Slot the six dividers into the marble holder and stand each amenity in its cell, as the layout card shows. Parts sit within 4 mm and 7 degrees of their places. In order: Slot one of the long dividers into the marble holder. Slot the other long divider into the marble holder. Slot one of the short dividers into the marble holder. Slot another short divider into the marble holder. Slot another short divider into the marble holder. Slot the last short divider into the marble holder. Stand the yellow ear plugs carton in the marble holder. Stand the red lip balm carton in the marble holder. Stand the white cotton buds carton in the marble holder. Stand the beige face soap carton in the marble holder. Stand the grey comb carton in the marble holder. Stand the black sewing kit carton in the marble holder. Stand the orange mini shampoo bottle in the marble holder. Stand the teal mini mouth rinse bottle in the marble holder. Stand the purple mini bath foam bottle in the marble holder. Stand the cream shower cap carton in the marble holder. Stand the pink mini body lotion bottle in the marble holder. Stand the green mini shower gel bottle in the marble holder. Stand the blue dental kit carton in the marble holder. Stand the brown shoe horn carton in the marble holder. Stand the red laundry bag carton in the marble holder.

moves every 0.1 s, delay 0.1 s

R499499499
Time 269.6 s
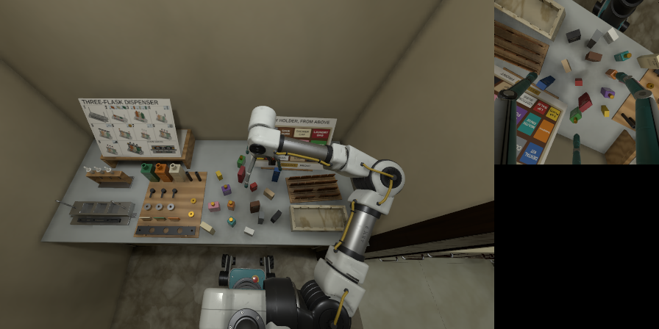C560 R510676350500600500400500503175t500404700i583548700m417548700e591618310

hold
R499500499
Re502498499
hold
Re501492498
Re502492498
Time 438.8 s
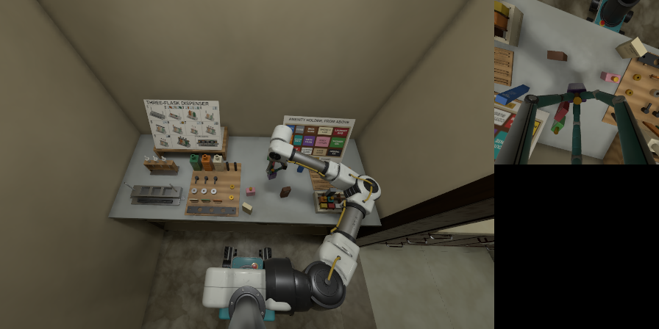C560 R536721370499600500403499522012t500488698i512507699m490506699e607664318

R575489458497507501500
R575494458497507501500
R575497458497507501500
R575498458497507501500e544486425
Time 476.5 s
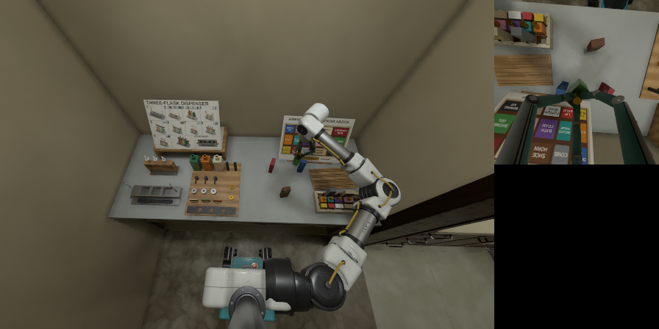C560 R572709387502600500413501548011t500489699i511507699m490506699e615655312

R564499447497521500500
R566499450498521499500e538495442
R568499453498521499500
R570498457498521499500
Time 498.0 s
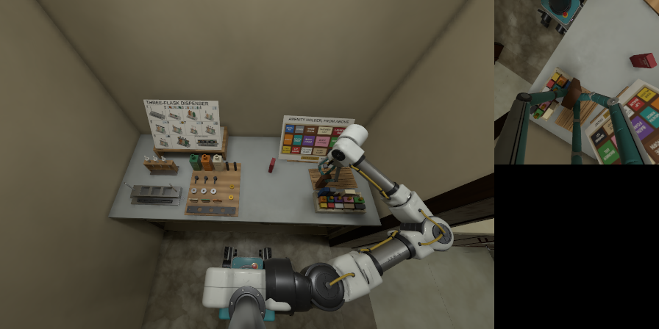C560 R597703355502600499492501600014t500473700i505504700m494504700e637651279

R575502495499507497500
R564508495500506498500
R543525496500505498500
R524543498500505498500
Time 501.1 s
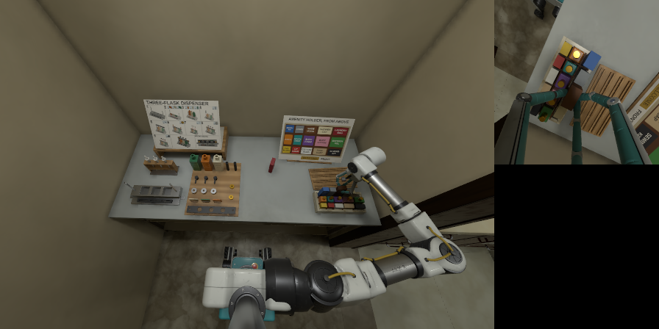C560 R627734353501600499504501600013t500473700i505503700m496504699e642657263

R501519500500500501500t500510498m496498500
R500516500t500512497m497495499
R499511499t500512498i500498500m499492499
Ri500498499m502489498
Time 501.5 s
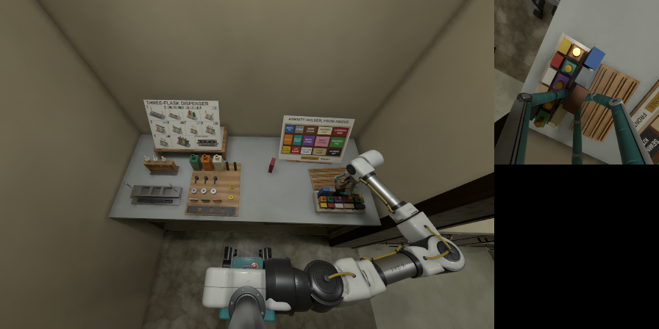C560 R627740353499600499504501600017t500476699i506507700m492507700e642657263

hold
hold
R500494499t500500499i500498499m504494499
R500487499t500499499m505492499
R499477499i500499499m505491499
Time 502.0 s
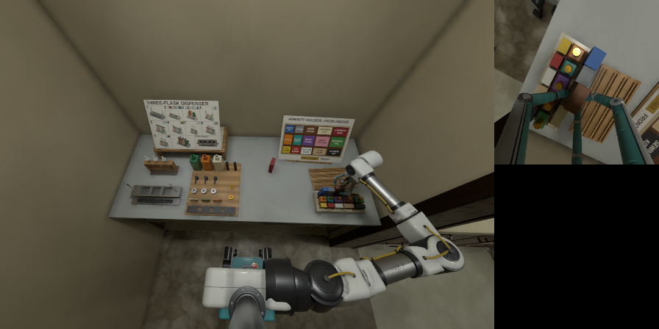C560 R627741354499600499504501600017t500475700i506508699m493506700e642657264

R498468499t500505499m505490498
R498453499t500509499m505490497
R498441499t500510499m504491496
R495436499
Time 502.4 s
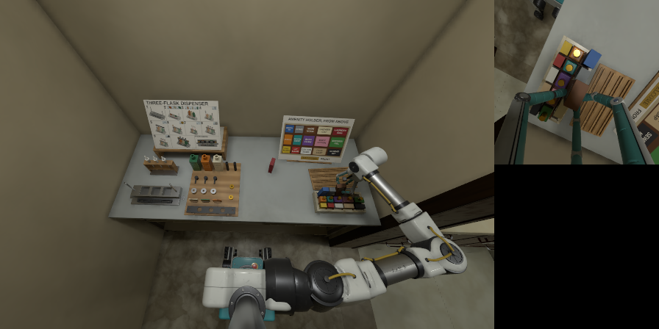C560 R627732353499600499504501600017t500472700i506507698m495503701e641656263

R489442499
R472459499500500501500
R454476500500500503500
R436489500500500505500
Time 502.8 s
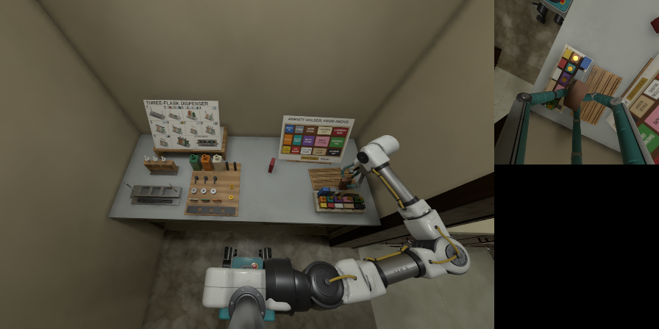C560 R624713354499600500504500600016t500473700i506507698m494504700e641653264

R426496500500500507500e496499517
R421503500500500508500
R423510500500500509500
R432528499500500509500
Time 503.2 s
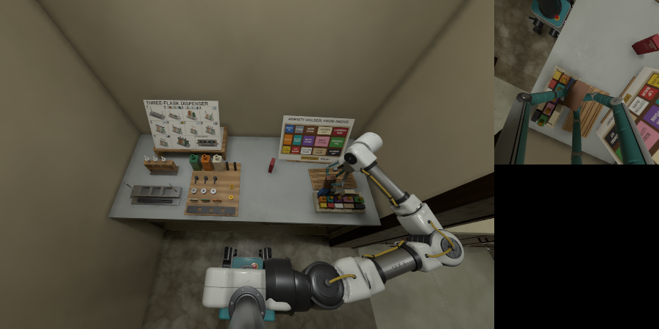C560 R601711354493600500504500600016t500473700i506507698m494504700e640653270

R445546499500500508500
R463563498500500506500
R479571499
R491570498
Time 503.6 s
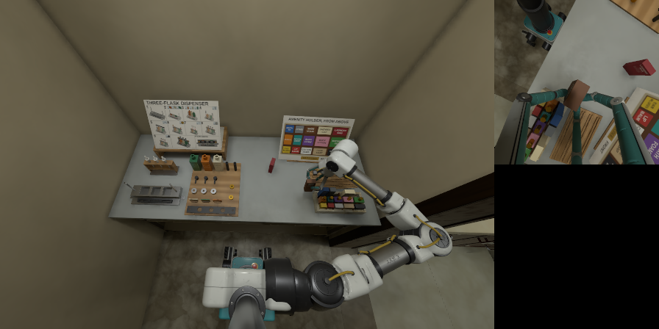C560 R581724354484599500504501600016t500473700i506507698m494504700e638657275

R497563498501500501500e499515498
R499548498e500510497
R499532499
R499517499
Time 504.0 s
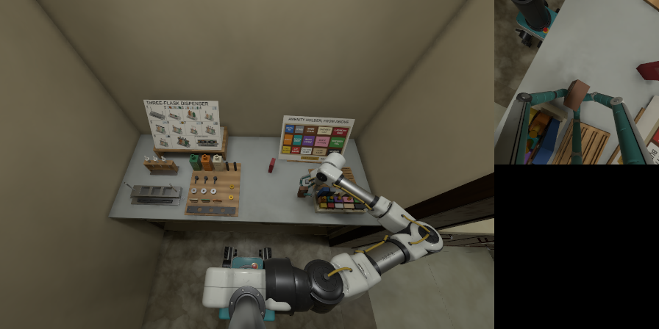C560 R579746354483598500504501600016t500473700i506507698m494504700e637663275

hold
hold
hold
hold
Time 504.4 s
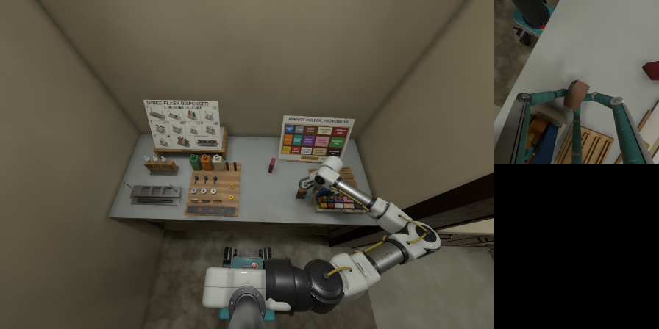C560 R579751354483598500504501600016t500473700i506507698m494504700e637664275

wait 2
R502501499501500505500
R505504500501501510500
R506505500501501510500
R504504500
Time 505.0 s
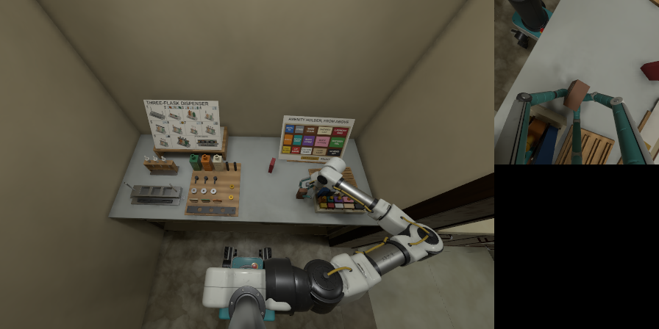C560 R580752354476597501504500600016t500473700i506507698m494504700e638664274

R500502500
R499502499
hold
hold
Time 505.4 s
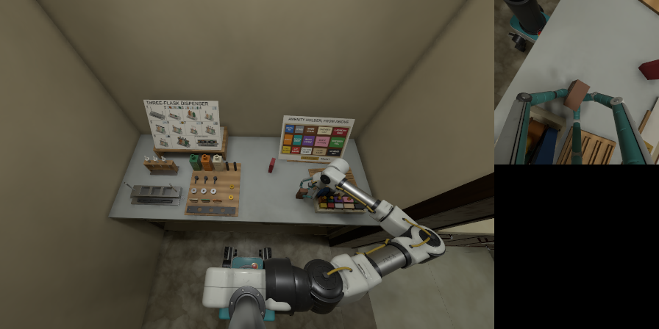C560 R580753354473596501505500600016t500473700i506507698m494504700e638664272

R499500499
hold
hold
hold
Rt500492500i509502501m494503500
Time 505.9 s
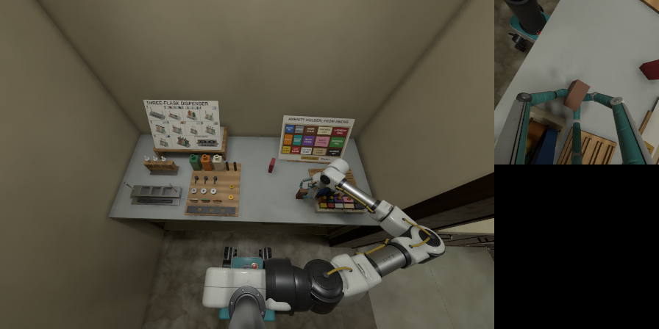C560 R580753354473596501505500600016t500473700i506507698m494504700e638664272

Rm495503499
Rt500492500i508503501m495503499
Rt500495499i504502500m494504499
Rt500500499m494504500
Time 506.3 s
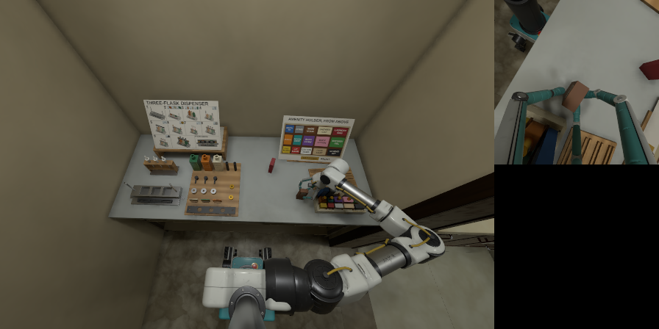C560 R580753354473596501505500600031t500465700i515509699m489507699e638664272

Rt500503500
Rm498501501
hold
hold
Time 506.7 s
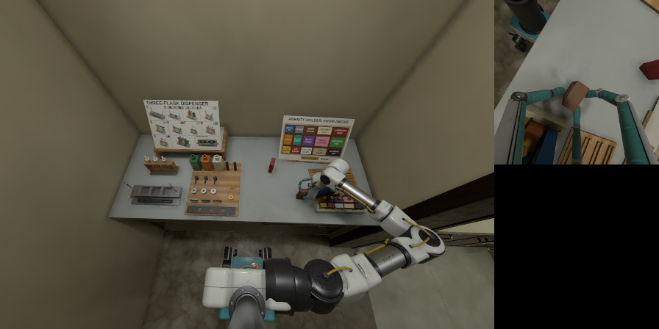C560 R580753354473596501505500600037t500466700i517510699m482510700e638664272

hold
R497494499500501497500
R495490499499502493500
R493486499499503489500
R493485499499504487500
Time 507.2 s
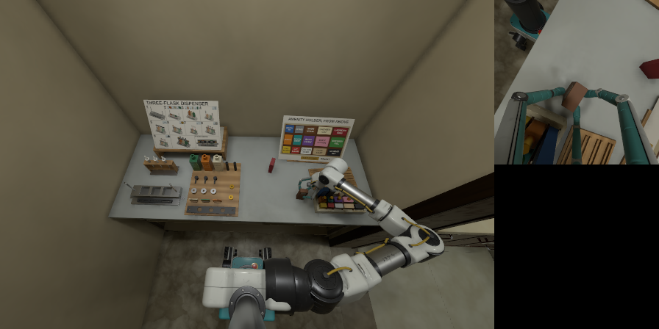C560 R580752354477597501506500600037t500466700i517510699m482510700e638664273

R493485499499504486500
R494486499499504487500
R493487499499504488500
R494487499499504489500
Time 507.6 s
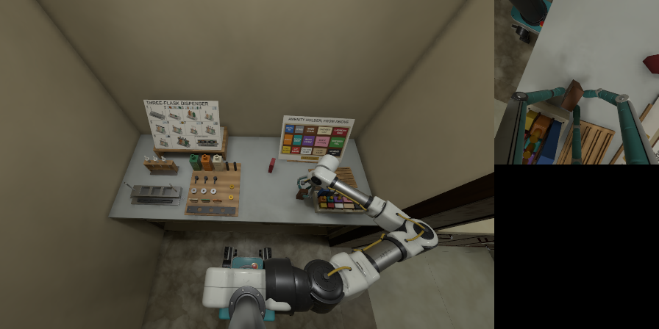C560 R579748354492600501511500599037t500466700i517510699m482510700e636665278

hold
hold
R499497499
R499498499
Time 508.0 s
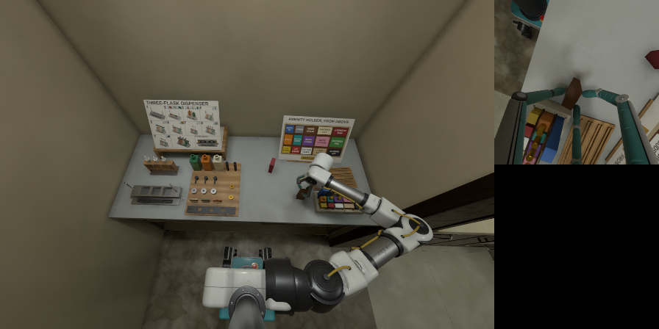C560 R579745354500600500514500599037t500466700i517510699m482510700e635665282

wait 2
Rt500509500i495497502m506497501
hold
Ri494496500m507496500
Rt500503500i492495499m508495499
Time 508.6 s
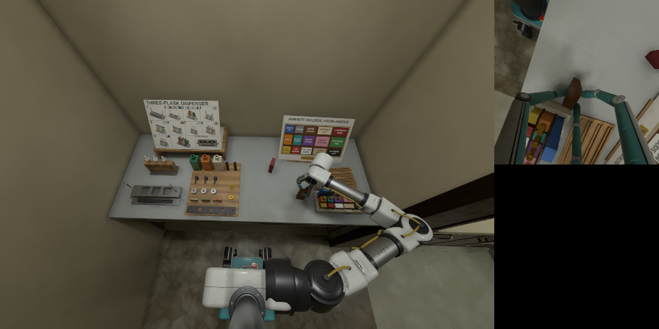C560 R579745354500600500513500599026t500473700i514508701m487508701e635665282

Rt500504499i490494497m508494498
Rt500506498i490494497m508493497
Rt500509497i490492496m509491496
Rt500511497i491491496m508491496
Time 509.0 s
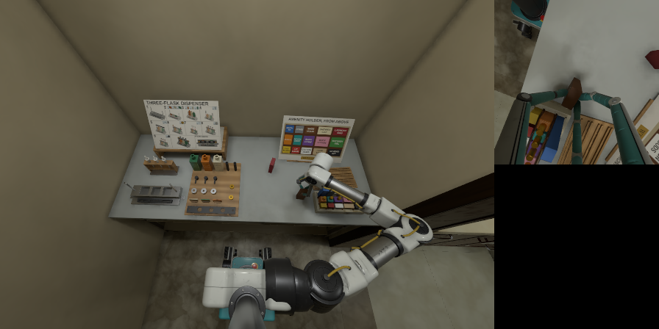C560 R579745354500600500513500599016t500473700i506505700m493505700e635665282

Rt500513497i493490496m508490496
Ri494489496m508490496
hold
hold
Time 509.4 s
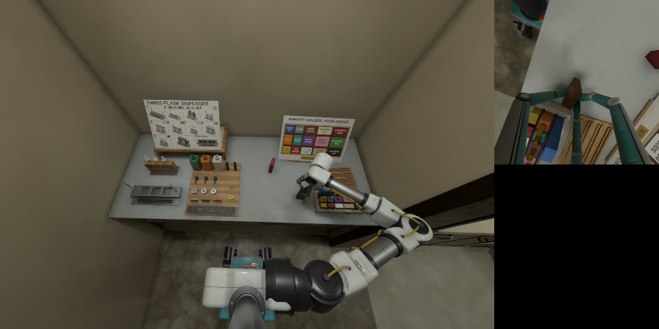C560 R579745354500600500513500599014t500473700i505504700m494504700e635665282

R499488499
R499476499
R501457499
R504442499e504480496
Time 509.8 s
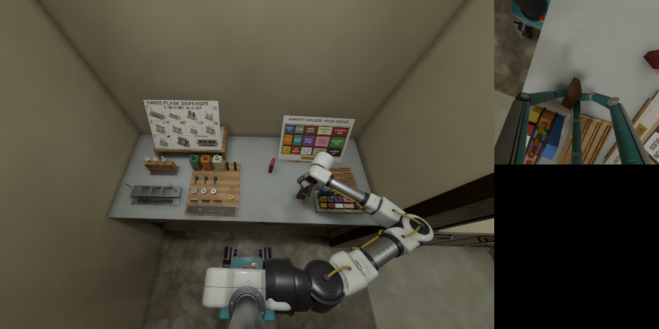C560 R579742354500600500513500599014t500473700i505504700m494504700e635664281

R510431499e505475494
R517426499500499499500
R529429499499498499500
R542436499499497498500
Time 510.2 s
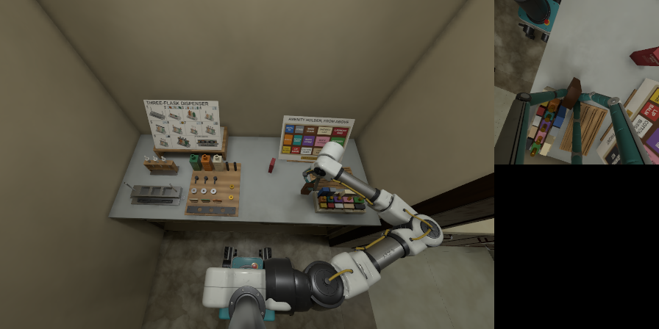C560 R582722354500600501513499599014t500473700i505504700m494504700e636657280

R556452499498496498500
R567469498498496498500
R574484498498495497500
R575493498499495497500
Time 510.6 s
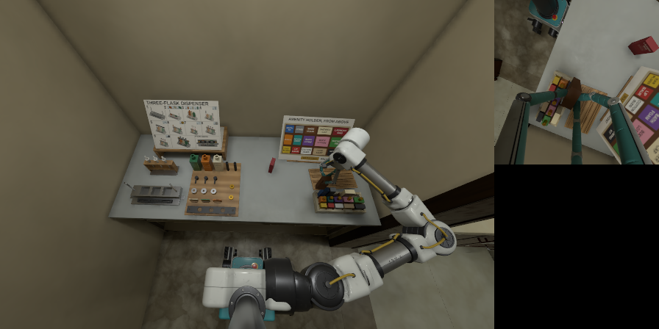C560 R599705354501600499509501600014t500473700i505504700m494504700e639652275

R566502498499496497500
R552512498499497497500
R533530498499497497500
R516548499
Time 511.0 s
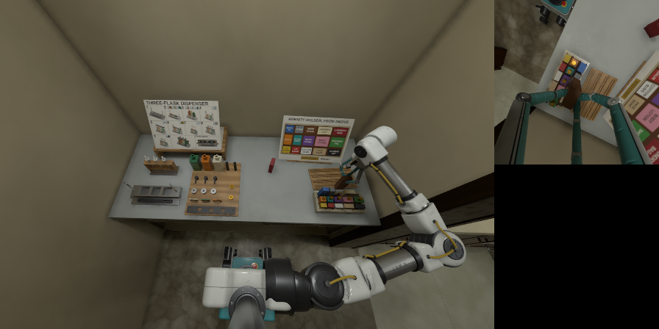C560 R622705354504600498504502600014t500473700i505504700m494504700e640652268

R505557499500498498500
R500556499
R498544498e501505496
R498531498
